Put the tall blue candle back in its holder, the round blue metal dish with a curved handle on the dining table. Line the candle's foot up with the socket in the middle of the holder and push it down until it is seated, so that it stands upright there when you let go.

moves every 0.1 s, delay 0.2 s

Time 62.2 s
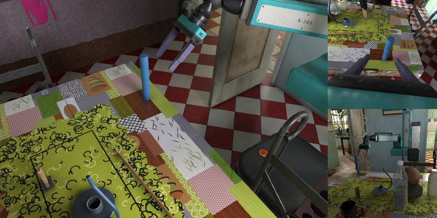C543 R498642461436571471459500591098e567594475

R491514496
R494507498
R498503500500500500497
R500501500500500500497
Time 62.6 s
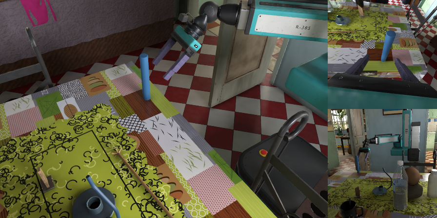C543 R494649460435570472461500592098e564600473

hold
hold
hold
hold
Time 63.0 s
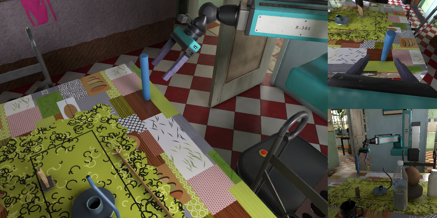C543 R494649460435570472461500592095e564600473

R497502500500500500493
R493506501500500500485
R488511500
R484515499500500500492
R480519498
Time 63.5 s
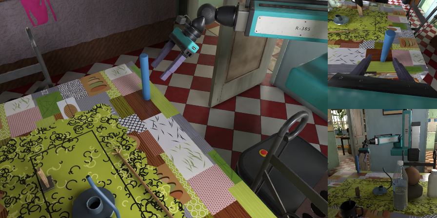C543 R491652460435570472461500592080e561602474

R477523496500500500493
R477524493
R478523492500500500492
R482519493
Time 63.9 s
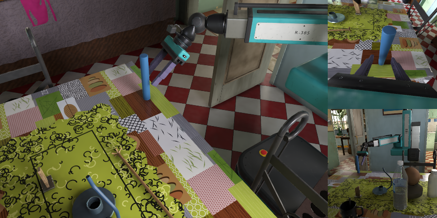C543 R482661458435571472461500592065e552610473

R486515494500500500493
R491510495
R494506497
hold
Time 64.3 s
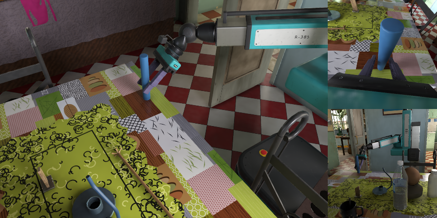C543 R476668455435571472461500592050e546615471

hold
R500500500500500500460
R500500500500500500460
R500500500500500500470
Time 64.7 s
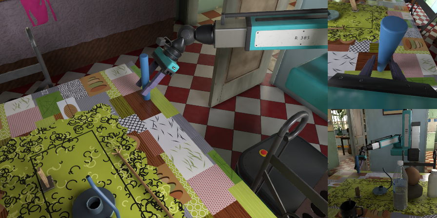C543 R475668455435571472461500592030e545616470

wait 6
R500495500
R500487499
R499477496500498500500
R498470491500495500500
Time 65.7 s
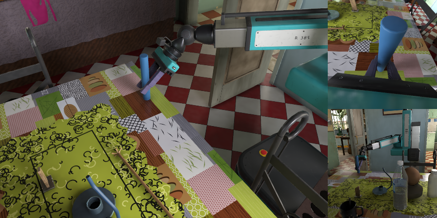C543 R475667455435571472461500592030e545614470

R496470481500492500500
R494473472500490500500
R494481468500491500500
R494489470499492501500
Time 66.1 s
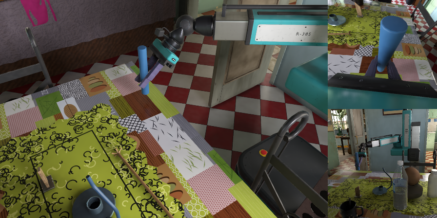C543 R474656450438571467453500588030e541604468

R495495479499494501500
R497497487
R499498494500499500500
hold
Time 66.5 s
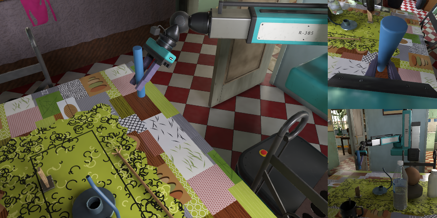C543 R471652439441570461444500583030e538602463

hold
hold
R499500494500499500500
R497500486500497500500
R495501476500495500500
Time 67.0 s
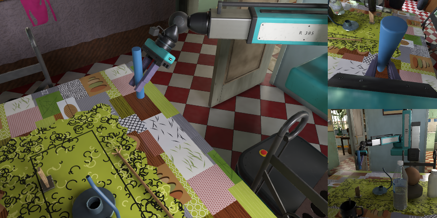C543 R471651438441570460444500583030e537602462

R493501467500494500500
R491501458500492500500
R489500451500491500500
R489501448500491500500
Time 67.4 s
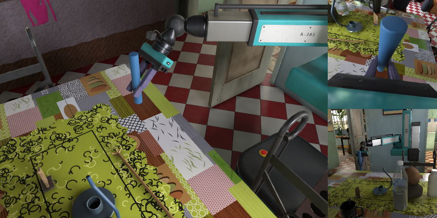C543 R469652426444571456438500579030e532602454

R489501447499491500500
R489501448499490500500
R489500448499490500500
R489500449500490500500
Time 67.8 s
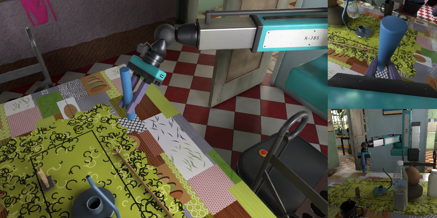C543 R464653405451571449428500570030e522603440

R490501449500490500500
R489501448500490501500
R489501448499491501500
R489500449499491500500
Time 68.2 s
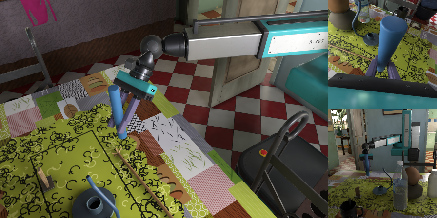C543 R459653383459571443419500558030e511603424

R490501449500491500500
R490501449500490500500
R489501449500491500500
R488500449499493500500
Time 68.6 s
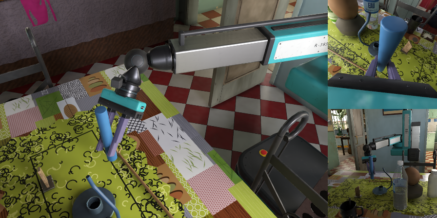C543 R454654361467571438412500547030e500604408

R489500451499496500500
R490501459
R493500467
R495500478
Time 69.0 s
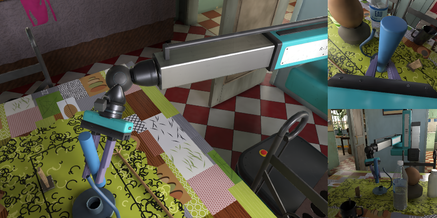C543 R449655340473571435408500539030e491605392

R497499487
R498499495
hold
hold
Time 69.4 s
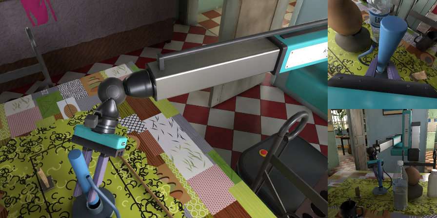C543 R447655332472571435408500539030e490605386

hold
R500501500
R501503500
R501505500
R501506500
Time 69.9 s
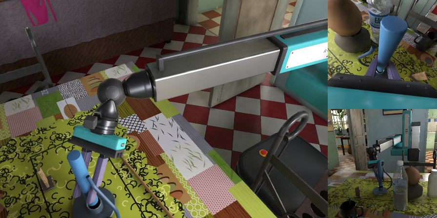C543 R447655332472570435408500539030e490605386

R501506500
R501506500
R500505501
R500505501
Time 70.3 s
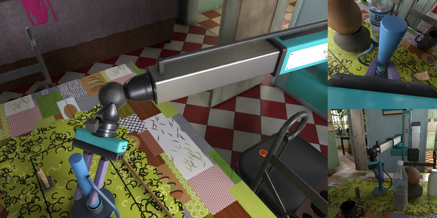C543 R447659332472570435408500539030e490608386

R500505501
R500505500
R500505500
R500505500
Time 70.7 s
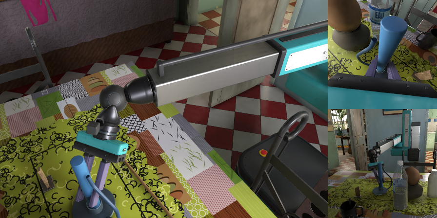C543 R447661332472570435408500539030e490610386

R500505500
R500505500
R500506500
R500506501
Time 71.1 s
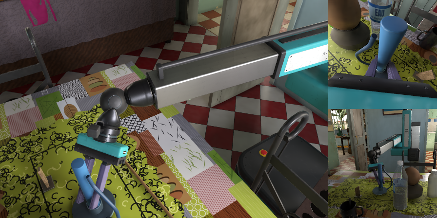C543 R447663332472570435408500539030e490612386

R500506501
R500507501
R500500500500500500500
hold
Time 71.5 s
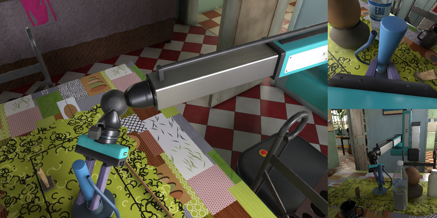C543 R447664332472570434408500539030e490613386

hold
hold
hold
hold
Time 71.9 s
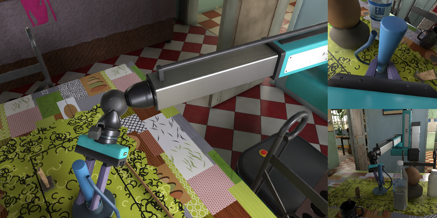C543 R447664332472570434408500539030e490613386

R500501500500500500524
hold
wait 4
R500499501
R501496503
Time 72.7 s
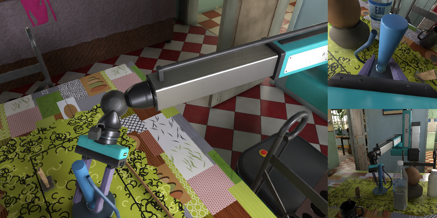C543 R447664331472570434408500539054e490613386

R503493507
R505487512
R507481518
R509475523
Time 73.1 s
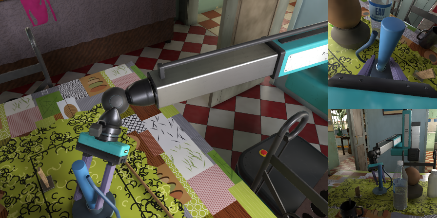C543 R448661334472570434408500539054e491611388

R510472526
R511471527501499500500
R511470528
R510473525
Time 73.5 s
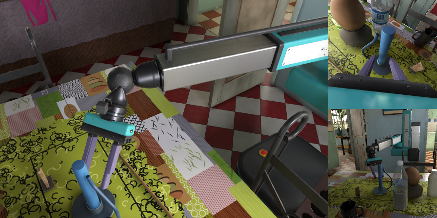C543 R452650344472570435408500539054e496601397

R509477521
R505484515
R503490509
R502495504
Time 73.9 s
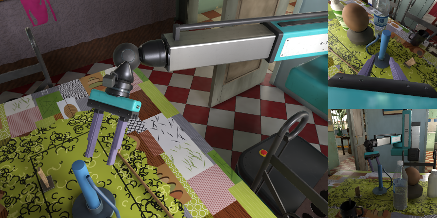C543 R456641353472571435408500539054e500592405

R501498502
hold
hold
hold
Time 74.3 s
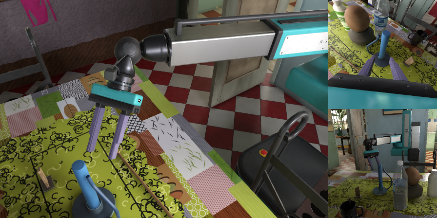C543 R457639355472571435408500539054e500591406

hold
hold
hold
hold
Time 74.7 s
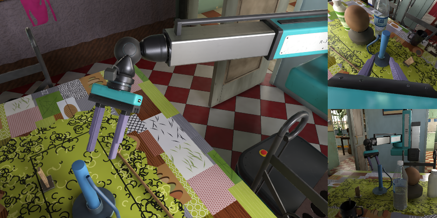C543 R457639355473571435408500538054e500591406

hold
hold
hold
hold
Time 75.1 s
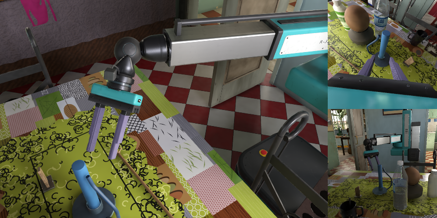C543 R457639355473571435408500538054e500591406

done
